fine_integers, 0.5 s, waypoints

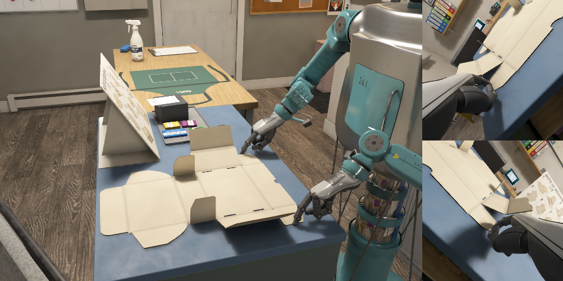R 375 -195 852, 10 -12 -99, 99 1 10, 0, tips 33 78 94, 25 111 121, 5 40 64. L 368 198 853, 9 17 -98, -100 -1 -9, 0, tips 33 -78 94, 26 -112 121, 5 -41 64. Base. Camera 808 801 1430, -23 -86 -45, -97 26 0
37452,-19481,85223,21042,21121,-238,0,3287,7803,9421,2477,11067,12095,495,3989,6358,36758,19842,85314,-21030,20724,867,0,3253,-7815,9447,2645,-11162,12052,506,-4063,6358,0,0,0

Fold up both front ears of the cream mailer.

37374,-19029,84679,22878,22815,3704,0,3292,7816,9411,3120,10896,12130,495,3991,6348,36696,19681,85113,-21002,20888,1005,0,3254,-7779,9401,3153,-10750,12251,509,-4065,6349,-2,6,2
